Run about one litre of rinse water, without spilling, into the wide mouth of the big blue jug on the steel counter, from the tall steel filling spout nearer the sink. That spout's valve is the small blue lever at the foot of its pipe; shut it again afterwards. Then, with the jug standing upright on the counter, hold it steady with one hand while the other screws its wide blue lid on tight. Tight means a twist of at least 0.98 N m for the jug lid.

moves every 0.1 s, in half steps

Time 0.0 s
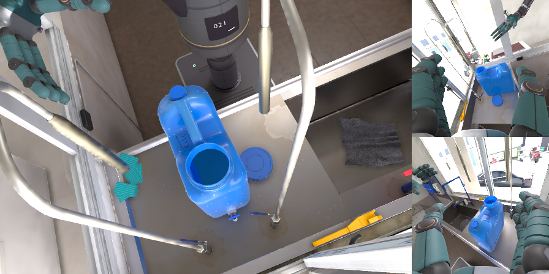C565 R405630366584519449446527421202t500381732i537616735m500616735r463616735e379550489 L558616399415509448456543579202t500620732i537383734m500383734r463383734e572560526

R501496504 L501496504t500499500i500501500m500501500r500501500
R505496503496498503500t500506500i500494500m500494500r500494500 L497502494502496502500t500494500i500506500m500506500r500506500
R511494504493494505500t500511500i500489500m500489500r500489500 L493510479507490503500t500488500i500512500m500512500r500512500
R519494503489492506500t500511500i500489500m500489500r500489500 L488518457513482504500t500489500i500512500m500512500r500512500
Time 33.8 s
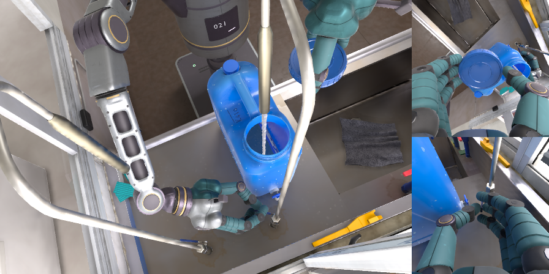C565 R501752292583556498497500400001t500487731i537501730m500517735r463502731e411642387 L544660364500600500464500407123t500578732i537439735m500427735r463433735e560574476

hold
R502494500
R496500501
R490508501
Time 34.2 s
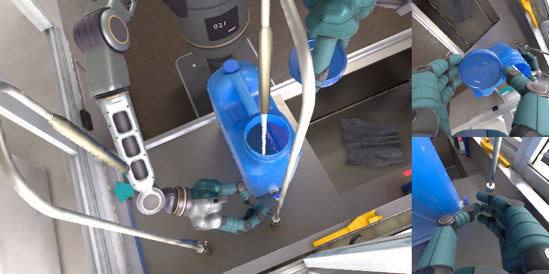C565 R500752292583556498497500400001t500487731i537501730m500517735r463502731e411643387 L545660364500600500464500407123t500578732i537439735m500427735r463433735e560574476

R480522503
R474534504
R476542504
R482542503
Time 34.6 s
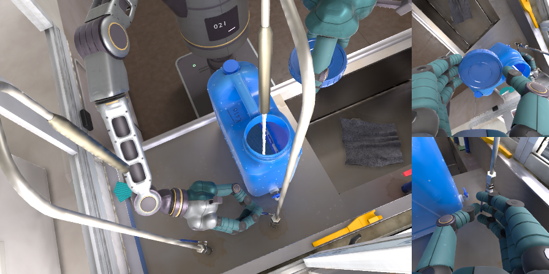C565 R496759292583556498497500400001t500487731i537501730m500517734r463502731e409647387 L544660364500600500464500407123t500578732i537439735m500427735r463433735e560574476

R490536501
R494530503 L503496504
R496522503
R498514502
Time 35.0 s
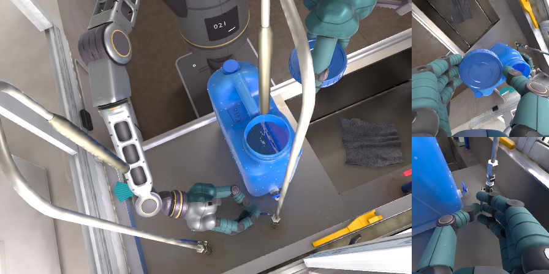C565 R495765292583556498497500400001t500487732i537501730m500516734r463502731e408653386 L545660364500600500464500407123t500578732i537439735m500426735r463433735e560574476

R500508502
R500504502
R500504502
hold
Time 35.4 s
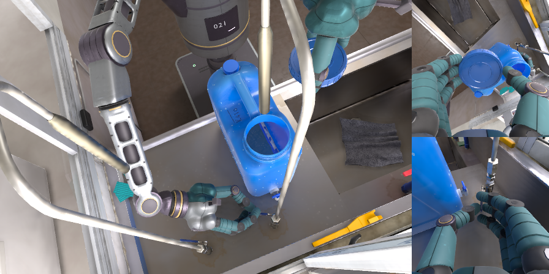C565 R495766292583556498497500400001t500487732i537501730m500516734r463502731e408654386 L545659364500600500464500407123t500578732i537439735m500426735r463433735e560574476

hold
hold
hold
hold
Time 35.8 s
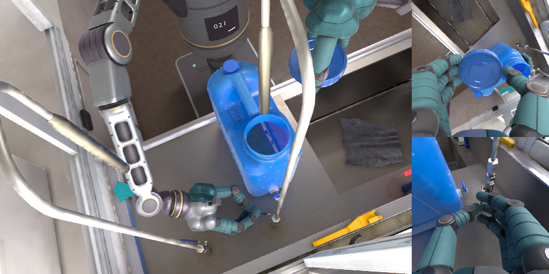C565 R495766292583556497497500400001t500487732i537501730m500516734r463502731e408654386 L545659364500600500464500407123t500578732i537439735m500427735r463433735e560574476

hold
hold
hold
hold
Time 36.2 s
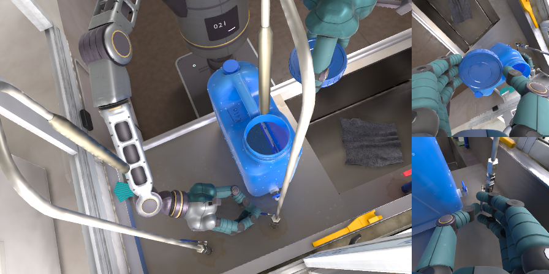C565 R495766292583556497497500400001t500487732i537501730m500516734r463502731e408654386 L545659364500600500464500407123t500578732i537439735m500426735r463433735e560574476

hold
hold
hold
hold
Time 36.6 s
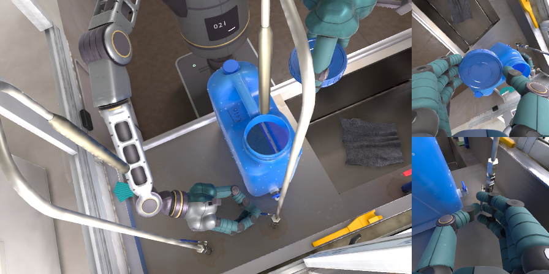C565 R495766292583556497497500400001t500487732i537501730m500516734r463502731e408654386 L545659364500600500464500407123t500578732i537439735m500426735r463433735e560574476

hold
hold
hold
hold
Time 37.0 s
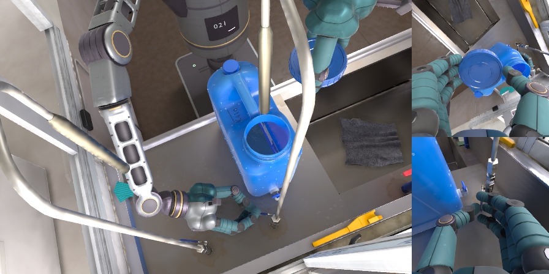C565 R495766292583556497497500400001t500487732i537501730m500516734r463502731e408654386 L545659364500600500464500407123t500578732i537439735m500426735r463433735e560574476

hold
hold
hold
R500502502t500513495m500484494r500499500
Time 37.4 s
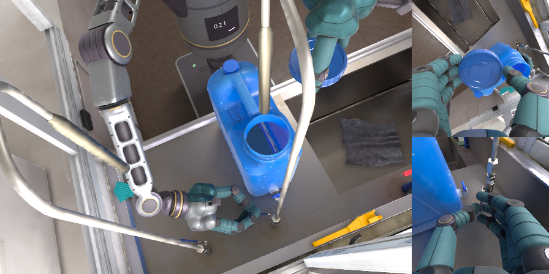C565 R495766292583556497497500400001t500487732i537501730m500516734r463502731e408654386 L545659364500600500464500407123t500578732i537439735m500426735r463433735e560574476

Rt500505498m500493498
R500500502t500499500m500501500r500501500
Rt500499500i500501500r500502500
R500498502t500499500i500503500m500502500r500503500
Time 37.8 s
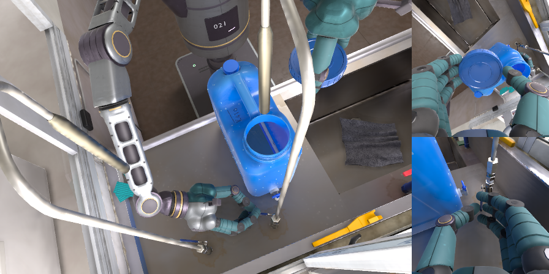C565 R495766292583556498497500400005t500485732i537502730m500518735r463502731e408654386 L545660364500600500464500407123t500578732i537439735m500427735r463433735e560574476

R498494502t500498499i500504500m500502499r500503500
R482482503t500496500i500506501m500504500r500506501
R462468506t500489499i500515502m500510500r500516502
R439446511496498501500t500485500i500521504m500514501r500520503
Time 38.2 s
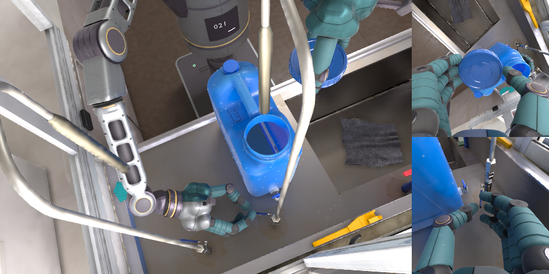C565 R491763292583556497497500400014t500480732i537509731m500523734r463510731e406651387 L545660364500600500464500407123t500578732i537439735m500427735r463433735e560574476

R430432519494494499500t500482500i500521503m500517500r500520502
R431420526490490499500t500486500i500518502r500518502
R443416537486486500500t500492500m500506500e467432521
R450412542482484501500i500506500m500500501r500507501
